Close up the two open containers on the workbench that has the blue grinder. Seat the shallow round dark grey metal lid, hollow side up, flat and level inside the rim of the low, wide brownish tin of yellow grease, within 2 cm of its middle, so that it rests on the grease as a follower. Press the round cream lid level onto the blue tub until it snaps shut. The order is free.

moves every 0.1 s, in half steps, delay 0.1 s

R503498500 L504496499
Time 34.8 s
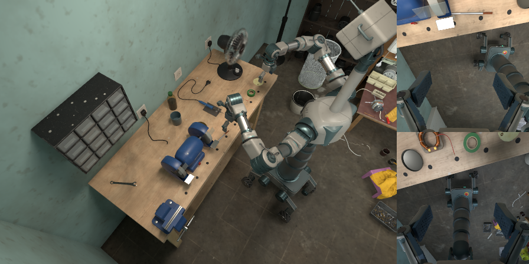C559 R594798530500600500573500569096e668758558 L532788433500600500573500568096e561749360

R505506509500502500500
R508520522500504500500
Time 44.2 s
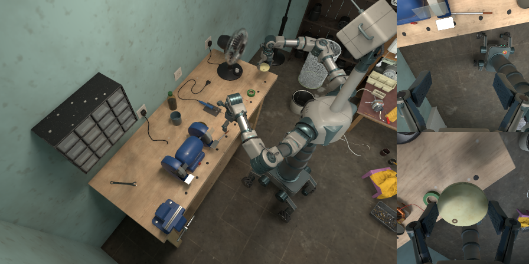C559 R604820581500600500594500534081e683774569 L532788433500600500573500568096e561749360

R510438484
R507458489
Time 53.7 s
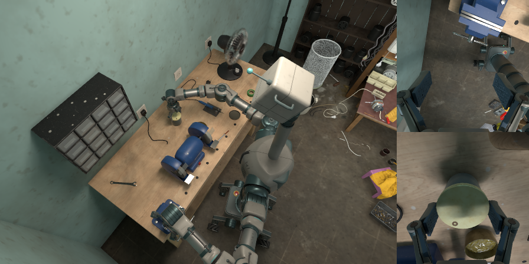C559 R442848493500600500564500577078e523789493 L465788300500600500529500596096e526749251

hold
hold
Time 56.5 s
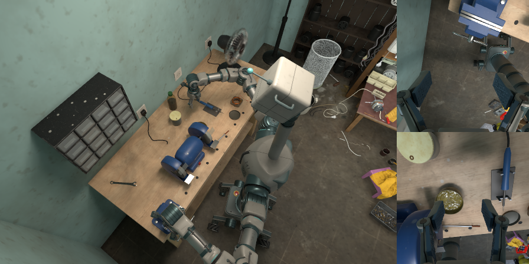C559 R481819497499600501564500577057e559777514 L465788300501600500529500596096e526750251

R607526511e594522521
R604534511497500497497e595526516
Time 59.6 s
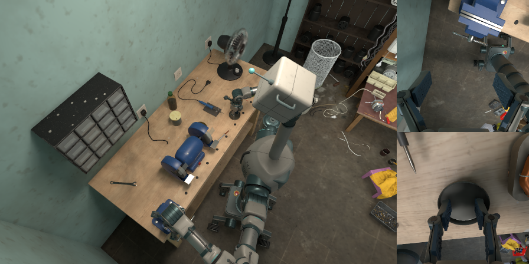C559 R548864505500600500564500577040e627795509 L465788300500600500529500596096e526749252

hold
hold
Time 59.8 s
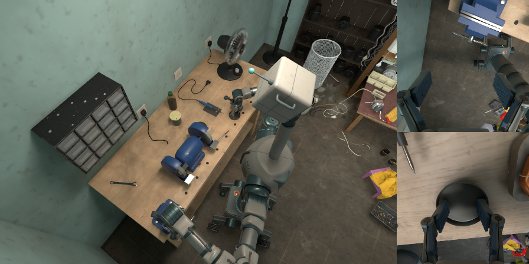C559 R548864505499600500564500577052e627795509 L465788300500600500529500596096e526749252

hold
R499478498
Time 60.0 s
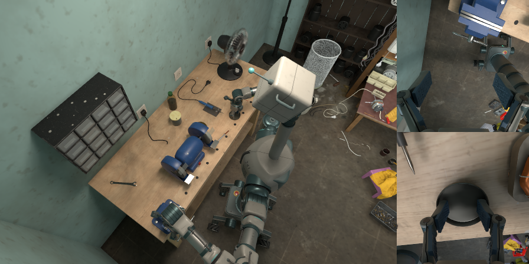C559 R548864505500600500564500577053e627795509 L465788300500600500529500596096e526749252

R493456495e493508501
R480432488500498500500
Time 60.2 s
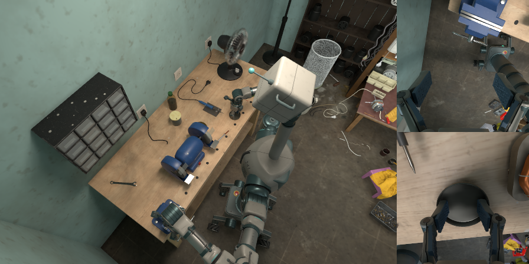C559 R548864505500600500564500577053e627795509 L465788300500600500529500596096e526749252

R463422483500496500500
R442430473499494498500
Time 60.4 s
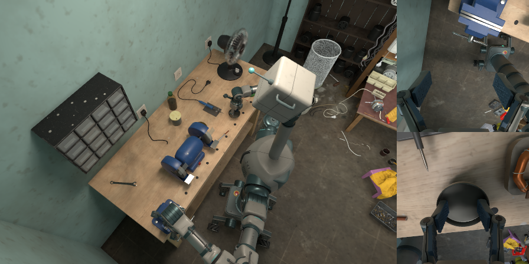C559 R547858504499600500564500577053e626795510 L465788300500600500529500596096e526749252

R423446465499492498500
R410468459500490500500
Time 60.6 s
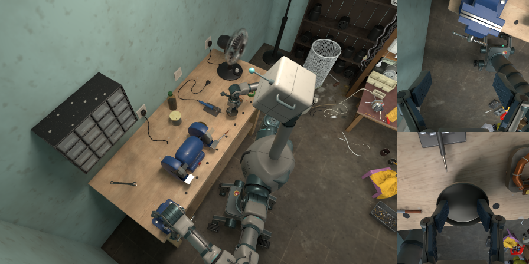C559 R540848501500600500562500578053e619794513 L465788300500600500529500596096e526749252

R405486456500490500500
R405494453500490500500
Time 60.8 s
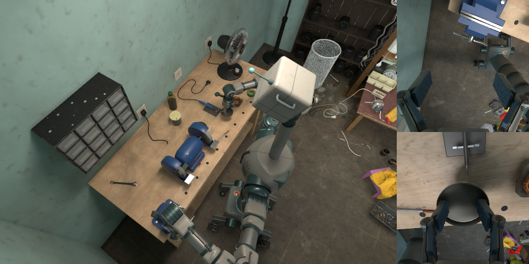C559 R530844497500600500559500581053e608791517 L465788301500600500529500596096e526749252

R405498453501490502500
R404498454501492502500e383476499
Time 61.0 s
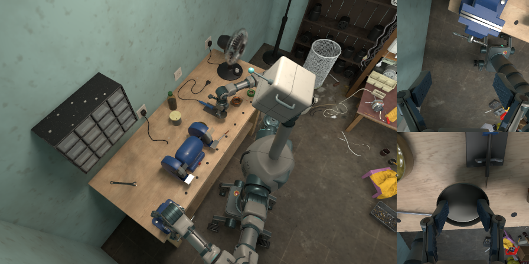C559 R519844492501600500556499583053e595789519 L465788301500600500529500596096e526749252

R405498456500492503500e390478491
R409498458500492503500e395484485
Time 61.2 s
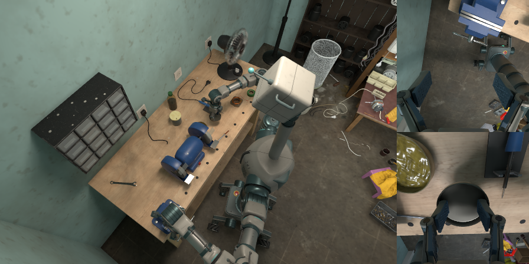C559 R509844487501600501553499585053e582786520 L465788300500600500529500596096e526749251

R419498463498492501500e407490480
R438496471498494501500e428492481
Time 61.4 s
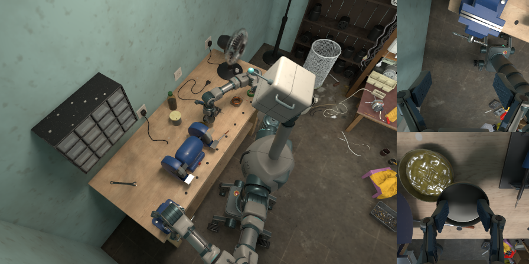C559 R501844484501600501551499586053e570784518 L465788300501600500529500596096e526749251

R459498482500496503500e456498487
R481498492e479500494
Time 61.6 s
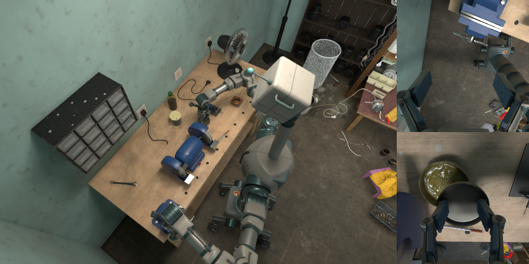C559 R491844479501600500549499587053e562783516 L464788300501600500529500596096e526749251

Re492496496
hold
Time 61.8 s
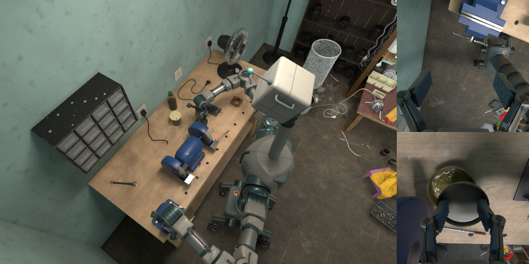C559 R488844478500600500548500588053e559783515 L464788300501600500529500596096e526749251

hold
R503498500
